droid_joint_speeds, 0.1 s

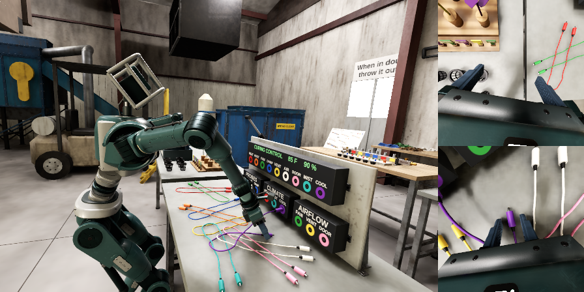R joints -62 131 21 99 59 -32 91, 532 -403 18, 48 -17 -86, -35 -94 -1, 38. L joints -28 89 47 121 92 -85 16, 396 386 223, 36 -9 -93, -25 -97 0, 110. Torso joints 334. Base. Camera 77 -1038 469, 35 92 -16, 94 -35 5

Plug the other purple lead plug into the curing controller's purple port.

[0.00, 0.00, 0.00, 0.00, 0.00, 0.00, 0.00, 1.00, 0.00, 0.00, 0.00, 0.00, 0.00, 0.00, 0.00, 0.00, 0.000, 0.000, 0.000, 0.00]
